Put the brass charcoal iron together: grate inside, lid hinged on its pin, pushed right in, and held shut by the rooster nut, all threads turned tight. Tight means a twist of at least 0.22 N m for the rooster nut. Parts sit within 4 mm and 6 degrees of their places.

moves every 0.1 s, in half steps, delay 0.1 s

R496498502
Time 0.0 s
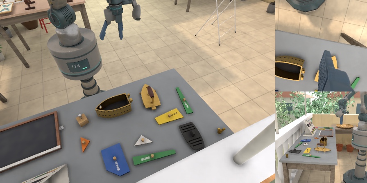C548 R471617455500600500595500530090e399505495

B500502500
B502509500
B504518500
B505528500
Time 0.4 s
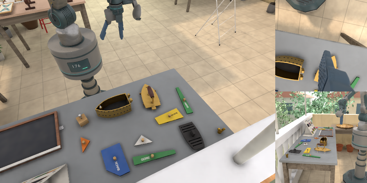C548 R473617456501600500595499530090e401505496

B506537500
R502498504 B508545500
B510552500
B511558500
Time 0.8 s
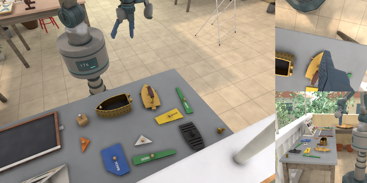C548 R489617458501600500595499530090e415505498

B512564500
B512568500
B513571500
B513573500
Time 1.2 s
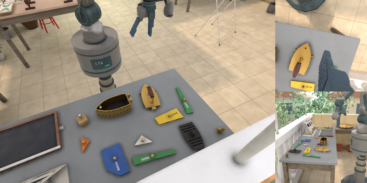C548 R516617461500600500595500530090e441505501

B513573500
B513572500
B513569500
B513566500
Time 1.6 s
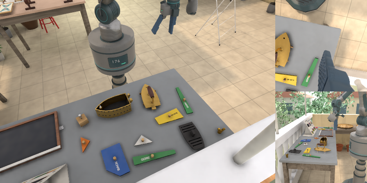C548 R546617466500600500595500530090e470505505

B511561500
B510556500
B509549500
B508541500
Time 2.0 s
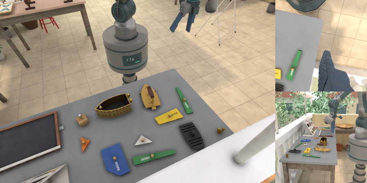C548 R570617469500600500595500530090e496505509

B506532500
B504523500
B502513500
hold
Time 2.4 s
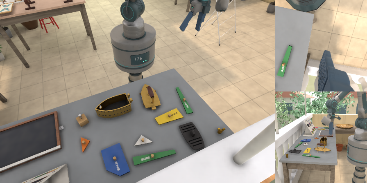C548 R583617470500600500595500530090e510505511

hold
hold
hold
R499500494500500500460
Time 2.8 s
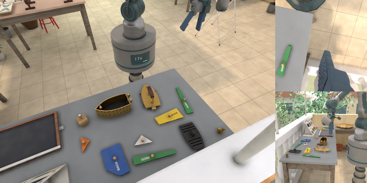C548 R583617470500600500595500530090e511505511

R494502480497500499460
R489508449496500497460
R488516421495500498460
R487524392492500497473
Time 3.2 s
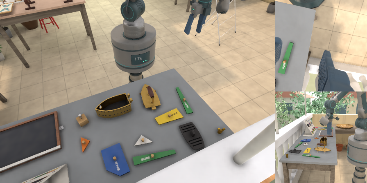C548 R582619463501600499595499530047e512506509

R485530379490500498500
R483532371489500497500
R482532370489500497500
R482532370489500497500
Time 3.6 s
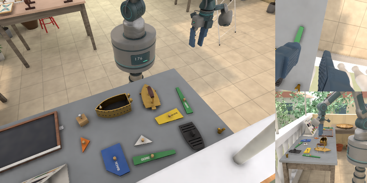C548 R579625439503600493595499530034e518509498

R482534370489500497500
R485534371487500497500
R485536371487500497500
R485536371487500497500
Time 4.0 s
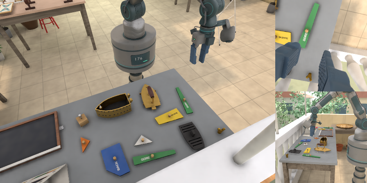C548 R576633412504599487595500530034e523516484

R482538370488500495500
R483540371488500495500
R483542371487500497500
R485544375487500497500
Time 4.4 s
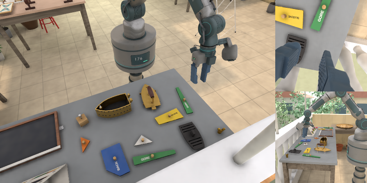C548 R573641385507598481595499530034e525526468

R487546379489500497500
R487544392489500497500
R488538407489500497500
R491530430
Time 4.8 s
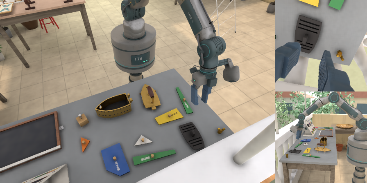C548 R570651362508597475595500530034e527540453

R494522449495500498500
R498512470495500498500
R499504485
hold
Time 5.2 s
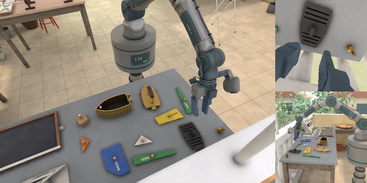C548 R569655352509596472595500530034e527548446

R497498499
R498498501
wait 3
R497494504
hold
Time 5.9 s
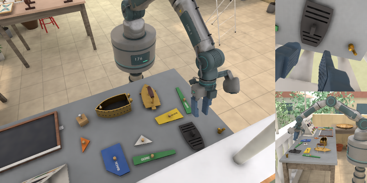C548 R569655351509595472595500530034e527549446

hold
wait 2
R499506503e503516496
R499520503e503530496
R499538503e502546495
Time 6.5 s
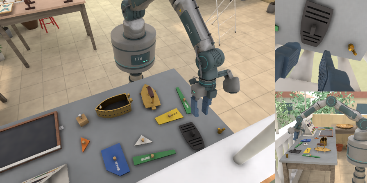C548 R569656352509595472595500530034e527549446

R498548501e503554494
R498550501e503556494
R496544502e502552495
R497540504e503550496
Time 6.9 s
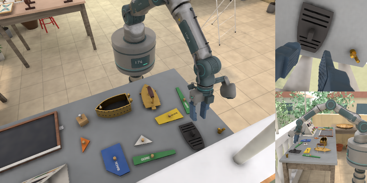C548 R569665352509596472595500530034e527558446

R499540503e503550496
R499540503e502552495
R498540501e502552495
R498536501e501550497
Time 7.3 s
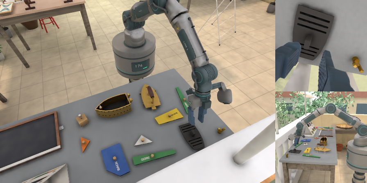C548 R569674352509596472595500530034e527567446

R498526501e500544500
hold
hold
hold
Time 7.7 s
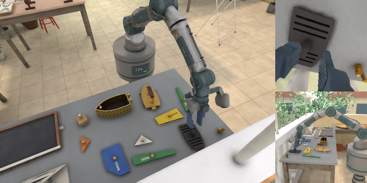C548 R569681352509596472595500530034e527574446

hold
hold
R488494495500502500500
R479490486
